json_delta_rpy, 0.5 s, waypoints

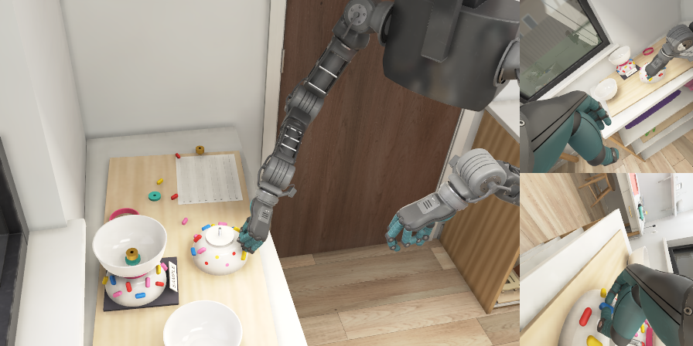R 620 -216 64, 34 -50 -80, 69 71 -14, 1, tips 18 34 106, 19 56 108, 6 44 68, -10 41 61. L 564 204 314, 0 0 -100, -77 64 0, 40, tips 15 -19 125, 23 -74 125, 6 -74 125, -10 -40 66. Base. Camera 1455 454 1183, -62 -46 -63, -62 78 4

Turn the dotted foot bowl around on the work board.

{"right": {"position": {"x": -5.6, "y": 7.1, "z": 9.7}, "rotation": {"roll": -0.1, "pitch": 0.0, "yaw": -0.5}, "grip": 0.33, "thumb": {"thumb_x": -3.0, "thumb_y": -22.2, "thumb_z": 8.0}, "index": {"index_x": -3.2, "index_y": 26.6, "index_z": 8.0}, "middle": {"middle_x": 0.0, "middle_y": -0.1, "middle_z": 4.8}, "ring": {"ring_x": 0.0, "ring_y": -1.0, "ring_z": 3.8}}, "left": {"position": {"x": 0.3, "y": 0.0, "z": 0.3}, "grip": 0.41, "thumb": {"thumb_x": 0.0, "thumb_y": -0.3, "thumb_z": -0.7}, "index": {"index_x": 0.0, "index_y": -0.2, "index_z": 0.0}, "middle": {"middle_x": 0.0, "middle_y": -0.2, "middle_z": 0.1}, "ring": {"ring_x": -0.1, "ring_y": 0.0, "ring_z": -0.5}}}
